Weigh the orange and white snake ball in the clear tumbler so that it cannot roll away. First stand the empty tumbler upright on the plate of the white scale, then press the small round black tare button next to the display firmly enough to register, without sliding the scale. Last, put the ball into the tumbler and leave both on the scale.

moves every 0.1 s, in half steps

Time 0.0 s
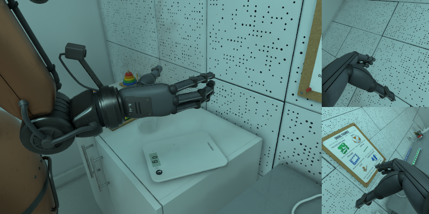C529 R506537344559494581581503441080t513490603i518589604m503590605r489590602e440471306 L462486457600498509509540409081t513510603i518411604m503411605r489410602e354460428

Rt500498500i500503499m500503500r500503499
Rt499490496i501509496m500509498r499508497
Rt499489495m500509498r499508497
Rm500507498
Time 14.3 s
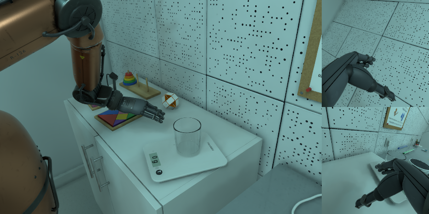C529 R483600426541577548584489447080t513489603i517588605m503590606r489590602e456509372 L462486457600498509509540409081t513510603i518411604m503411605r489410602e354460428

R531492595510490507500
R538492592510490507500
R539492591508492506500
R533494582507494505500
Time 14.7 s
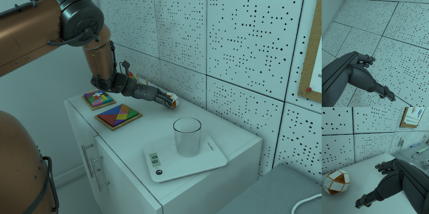C529 R491598447534576556588496452080t513489603i517588605m503590606r489590602e455514376 L462486457600498509509540409081t513510603i518411604m503411605r489410602e354460428

R529494570507494505500
R522496549505496503500
R514496532503496502500
R507498515
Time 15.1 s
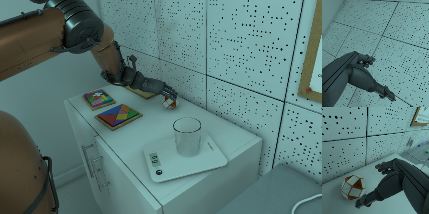C529 R495597457530575559589500455080t513489603i517588605m503590606r489590602e454519380 L462486457600498509509540409081t513510603i518411604m503411605r489410602e354460428

hold
hold
hold
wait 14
R503508510
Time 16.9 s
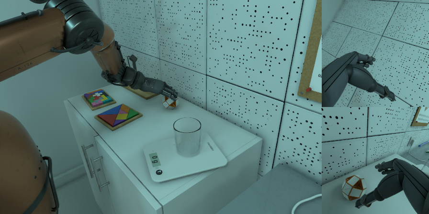C529 R495597457530575559589500455080t513489603i517588605m503590606r489590602e454519380 L462486457600498509509540409081t513510603i518411604m503411605r489410602e354460428

R506520519
R512532528
R515540535
R516542536
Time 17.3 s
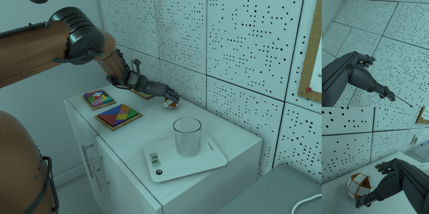C529 R497604463530575559589500454080t513489603i517588605m503590606r489590602e451528384 L462486457600498509509540409081t513510603i518411604m503411605r489410602e354460428

R514538532
R512530525501500498500
R508520516
R503508507
